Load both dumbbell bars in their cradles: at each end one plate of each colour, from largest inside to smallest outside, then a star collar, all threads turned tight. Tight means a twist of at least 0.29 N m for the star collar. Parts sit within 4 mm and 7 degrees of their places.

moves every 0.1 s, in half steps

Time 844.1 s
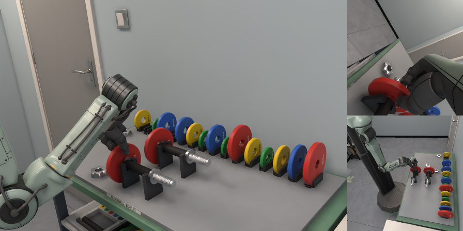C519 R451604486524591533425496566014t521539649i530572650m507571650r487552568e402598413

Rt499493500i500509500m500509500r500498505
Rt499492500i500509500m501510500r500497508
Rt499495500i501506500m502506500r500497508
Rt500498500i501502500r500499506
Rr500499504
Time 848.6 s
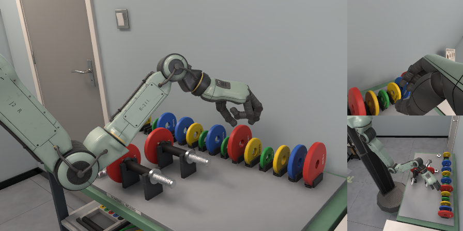C519 R545587482529592525595477478030t520532649i531581650m508581650r487549580e436587433

R599500467506534514500
R599498467504534513500
R597498468505534512500
R592498468505532512500
R584500471504528511500
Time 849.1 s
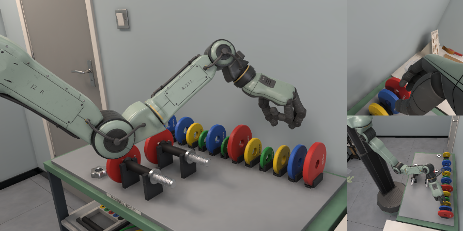C519 R571587473524594523585491448030t520532649i531581650m508581650r487549580e458571439

R573508474504526509500
R564514479504522509500
R556522483503518508500
R541540485502514505500
R525556490501508503500
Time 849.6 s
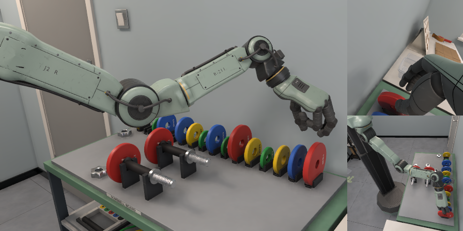C519 R588592467520596521573500432030t520532649i531581650m508581650r487549580e473555441

R511562496500504500500
R502562501
R499556502
R498540499
R498520499
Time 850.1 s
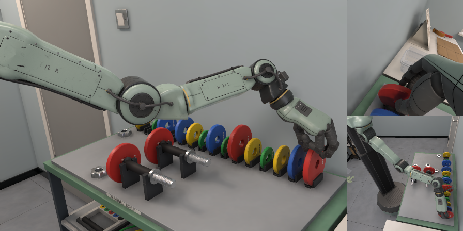C519 R590607467520596521572500431030t520532649i531581650m508581650r487549580e473554441

hold
hold
Rt500502500i500498500m500499500
Rt500505500i500494500m500496500
Rt500505500m500495500
Rt500505500i500494500m500495500
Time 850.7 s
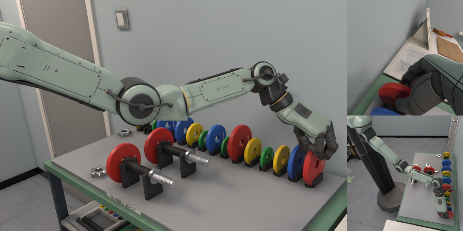C519 R590608467521596521572500431022t520536649i531576650m508578650r487549580e473555441

Rt500505500i500494500m500495500
Rt500505500i500494500m500495500
Rt500505500i500498500m500495500
Rt500502500m500495500
Rt500505498i499495498m500498499
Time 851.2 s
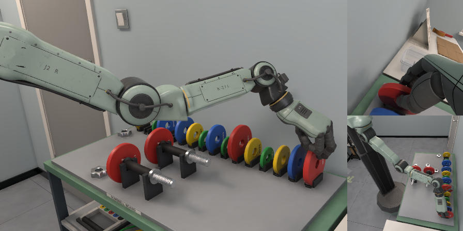C519 R590608467521596521572500431012t520540649i531572651m508572650r487549580e473555441

Rt502520493i498487496m499491496r500500497
Rt504534485i497481493m499485492r500500496
Rt505540481i496478491m499482490
Rr500500497
Ri495478491m498482491r500500497
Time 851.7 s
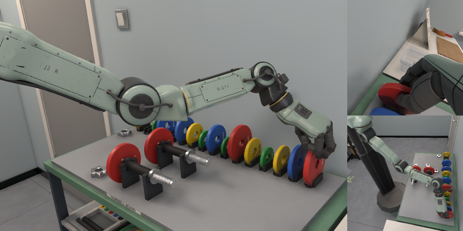C519 R590608467521596521572500431008t520543648i532570650m510570649r487549576e473555441

Rr500500497
Rr500501497
Rr500501497
hold
Rr500501497
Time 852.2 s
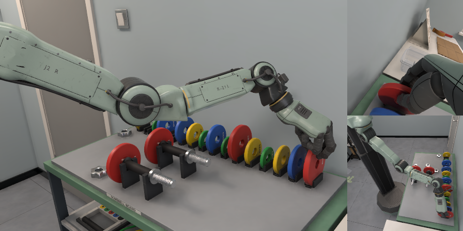C519 R590608467521596521572500431008t520543648i531570650m509571649r487550571e473555441

hold
hold
Rr500501498
R500496500
R500492500
R500484500
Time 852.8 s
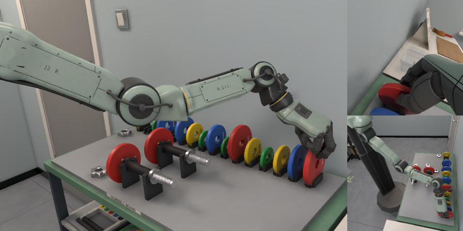C519 R590608467521596521572500431008t520543648i531570650m509571649r487551567e473555441

R499478502
R501472503
R500468500
R498474499
R496476498
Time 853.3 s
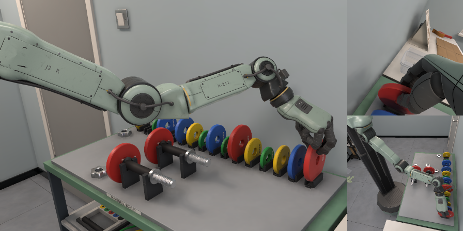C519 R590604467520596521572500431009t519542648i531570650m509570649r487551567e473554441

hold
hold
R496474498
R496454496
R488440483
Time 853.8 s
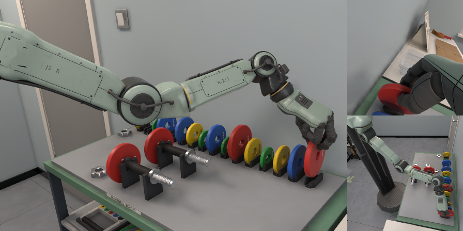C519 R590600467521596521572500431008t519542648i531569650m509571650r487551567e473554441

R475440465
R459458448t507539482m497481490
R448474438
R432486448
R417488465
